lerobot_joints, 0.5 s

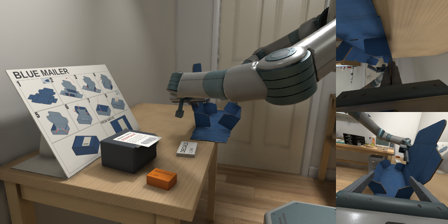R joints 61 52 -97 98 -9 37 -118, 526 -85 843, 0 98 -21, 100 0 0, 128. L joints 54 43 -68 85 -52 55 -75, 622 88 856, -4 -91 -42, 100 -1 -7, 3. Torso joints 686. Base. Camera 441 1036 1055, 30 -92 -24, -95 -31 0
{"right_j1.pos": 61.3, "right_j2.pos": 52.0, "right_j3.pos": -97.5, "right_j4.pos": 98.4, "right_j5.pos": -8.8, "right_j6.pos": 37.4, "right_j7.pos": -117.8, "right_grip.pos": 100, "left_j1.pos": 54.3, "left_j2.pos": 42.6, "left_j3.pos": -68.1, "left_j4.pos": 85.0, "left_j5.pos": -51.8, "left_j6.pos": 54.8, "left_j7.pos": -74.6, "left_grip.pos": 2, "t1.pos": 686.3, "forward.pos": 0.0, "left.pos": 0.0, "turn_left.pos": 0.0}

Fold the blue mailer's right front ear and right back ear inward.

{"right_j1.pos": 60.2, "right_j2.pos": 51.1, "right_j3.pos": -97.1, "right_j4.pos": 97.1, "right_j5.pos": -8.8, "right_j6.pos": 37.7, "right_j7.pos": -118.5, "right_grip.pos": 100, "left_j1.pos": 54.2, "left_j2.pos": 42.5, "left_j3.pos": -68.1, "left_j4.pos": 84.7, "left_j5.pos": -51.8, "left_j6.pos": 54.8, "left_j7.pos": -74.9, "left_grip.pos": 0, "t1.pos": 686.0, "forward.pos": -0.1, "left.pos": 0.0, "turn_left.pos": 0.0}
